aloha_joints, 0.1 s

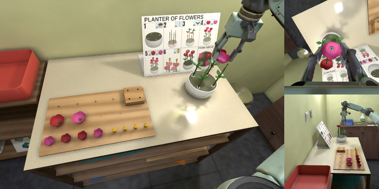R joints 55 110 -71 87 -70 108 -141, 729 -73 265, 0 1 -100, 2 100 1, 51. Torso joints 616. Base. Camera 229 197 629, 59 3 -81, 13 -99 6
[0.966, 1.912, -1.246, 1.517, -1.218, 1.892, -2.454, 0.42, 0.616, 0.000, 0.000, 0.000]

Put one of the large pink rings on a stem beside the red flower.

[0.945, 1.910, -1.278, 1.397, -1.273, 1.903, -2.563, 0.38, 0.616, 0.000, 0.000, 0.000]
